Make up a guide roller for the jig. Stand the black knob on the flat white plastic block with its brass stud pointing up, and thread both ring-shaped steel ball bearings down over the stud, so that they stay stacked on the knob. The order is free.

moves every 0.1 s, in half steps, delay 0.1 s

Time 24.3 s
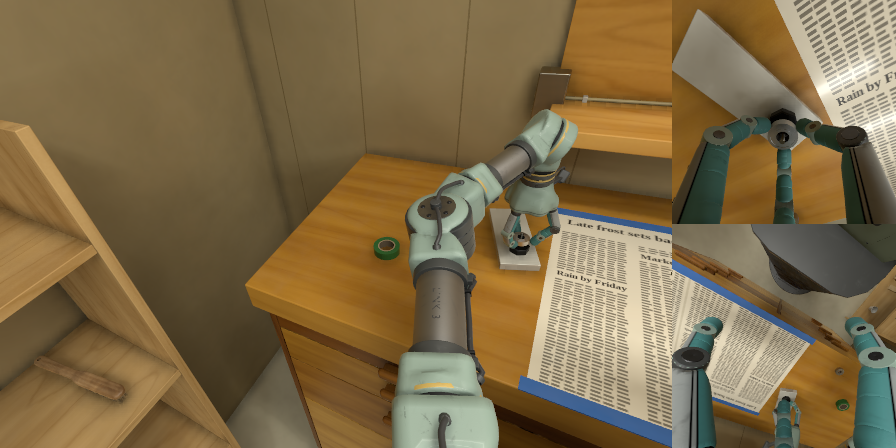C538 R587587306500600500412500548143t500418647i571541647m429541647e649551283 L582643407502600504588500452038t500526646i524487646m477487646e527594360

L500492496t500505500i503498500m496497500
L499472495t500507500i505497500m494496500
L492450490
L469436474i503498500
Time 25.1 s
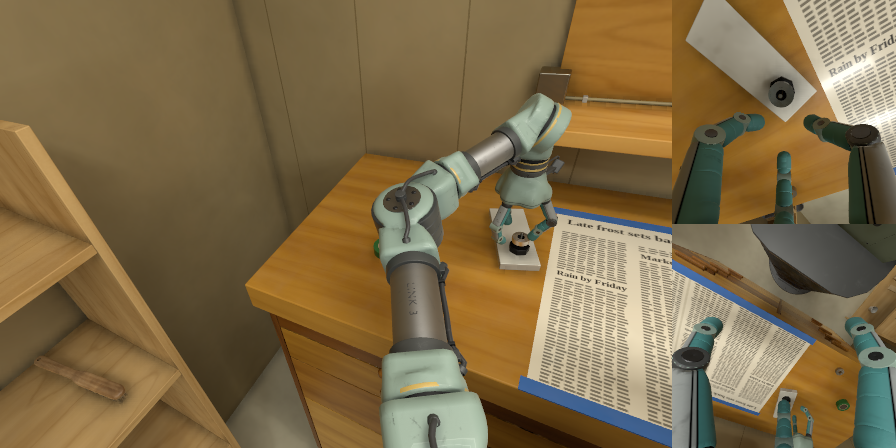C538 R587587305500600500412500548143t500418647i571541647m429541647e649551283 L570632398502600505587501452051t500534646i529483646m471483646e509589361

L391514421
L392518420
L392516420
L392514420
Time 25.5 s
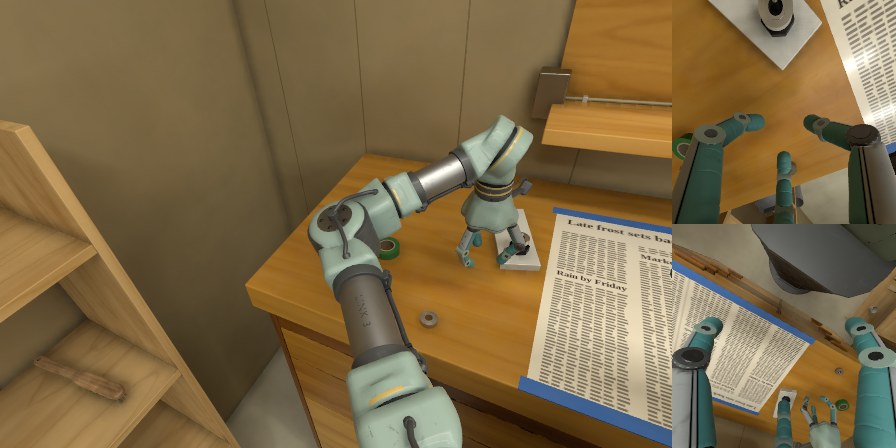C538 R587587306500600500412500548143t500418647i571541647m429541647e649551283 L551635385502600504587500451052t500534646i529483646m471483646e486593358

L392516420496500502500e391524461
L396520424
L405526430
L428530446
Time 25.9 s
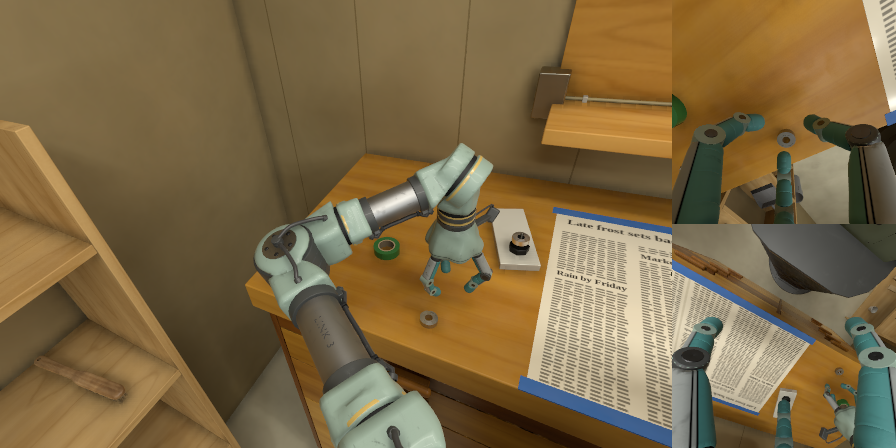C538 R587587305500600500412500548143t500418647i571541647m429541647e649551283 L531640371501600503587500452052t500534646i529483646m471483646e467597350

L451532462
L476524479499500502500
L490512489
hold
